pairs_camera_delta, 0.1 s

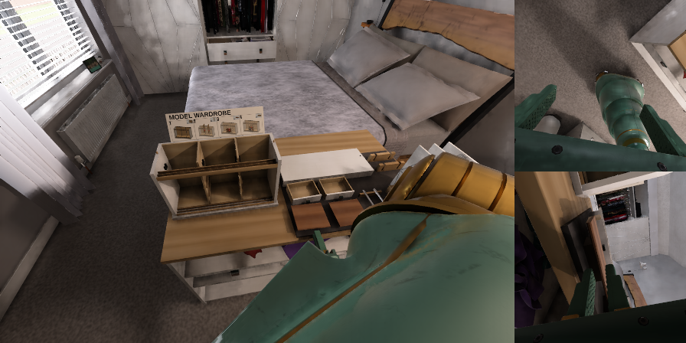R 213 230 709, -9 -71 70, -1 -70 -72, 16. L -439 244 249, 0 69 72, 73 -49 47, 110. Base. Head -43 46. Camera 1481, 0 -69 -72

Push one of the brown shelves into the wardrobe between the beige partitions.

R: position x=-1 y=-5 z=+4 rotation rx=-0.1 ry=+0.0 rz=+0.0 | L: position x=+0 y=+0 z=+0 | base forward=+0 left=+0 turn_left=+0.0 | head pan=+0.1 tilt=+0.1
